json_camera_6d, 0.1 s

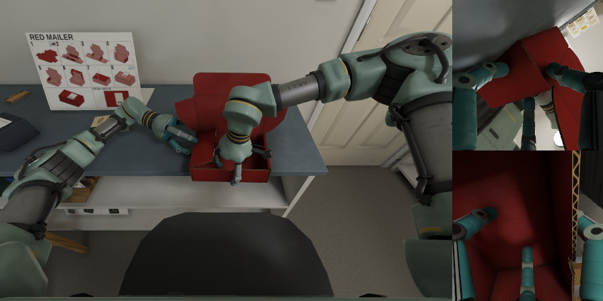R 15 55 551, -10 61 78, -73 49 -48, 77, tips 0 -52 148, 41 27 149, -33 19 147. L -105 -31 585, 90 44 -1, 38 -76 53, 59, tips 0 37 146, 32 -19 147, -35 -17 147. Base. Head 0 49. Camera 1271, 0 -66 -75
{"right": {"position": [0.015, 0.055, 0.551], "rotation": [0.675, 0.622, -0.397, -0.730, 0.488, -0.478], "gripper": 0.077, "thumb": [0.000, -0.052, 0.148], "index": [0.041, 0.027, 0.149], "middle": [-0.033, 0.019, 0.147]}, "left": {"position": [-0.105, -0.031, 0.585], "rotation": [-0.222, 0.477, 0.851, 0.380, -0.761, 0.526], "gripper": 0.059, "thumb": [0.000, 0.037, 0.146], "index": [0.032, -0.019, 0.147], "middle": [-0.035, -0.017, 0.147]}, "base": [0.000, 0.000, 0.000], "head": [0.001, 0.849]}

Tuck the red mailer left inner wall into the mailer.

{"right": {"position": [0.037, 0.056, 0.549], "rotation": [0.719, 0.568, -0.400, -0.690, 0.519, -0.505], "gripper": 0.051, "thumb": [0.000, -0.039, 0.146], "index": [0.026, 0.015, 0.144], "middle": [-0.026, 0.015, 0.144]}, "left": {"position": [-0.105, -0.028, 0.589], "rotation": [-0.236, 0.468, 0.852, 0.377, -0.764, 0.524], "gripper": 0.044, "thumb": [0.000, 0.037, 0.146], "index": [0.032, -0.019, 0.147], "middle": [-0.015, -0.020, 0.143]}, "base": [0.000, 0.000, 0.000], "head": [0.001, 0.849]}
